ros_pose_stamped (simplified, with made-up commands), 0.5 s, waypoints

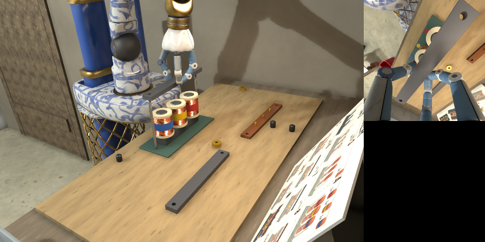R 417 -83 194, -10 -6 -99, 97 20 -11, 23, tips 0 -27 146, 3 15 140, -8 15 140. Base. Camera 1045 -655 498, -66 60 -46, 70 71 -9
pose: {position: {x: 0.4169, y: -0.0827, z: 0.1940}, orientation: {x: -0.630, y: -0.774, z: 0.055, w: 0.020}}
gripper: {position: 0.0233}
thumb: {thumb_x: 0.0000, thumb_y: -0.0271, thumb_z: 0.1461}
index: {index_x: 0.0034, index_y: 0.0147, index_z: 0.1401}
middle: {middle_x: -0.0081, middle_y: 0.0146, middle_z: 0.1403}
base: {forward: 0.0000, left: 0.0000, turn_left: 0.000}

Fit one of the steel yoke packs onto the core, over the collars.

pose: {position: {x: 0.4112, y: -0.0833, z: 0.1862}, orientation: {x: -0.630, y: -0.774, z: 0.057, w: 0.021}}
gripper: {position: 0.0085}
thumb: {thumb_x: 0.0000, thumb_y: 0.0024, thumb_z: 0.1311}
index: {index_x: -0.0086, index_y: -0.0053, index_z: 0.1262}
middle: {middle_x: 0.0048, middle_y: -0.0026, middle_z: 0.1286}
base: {forward: 0.0000, left: 0.0001, turn_left: 0.000}
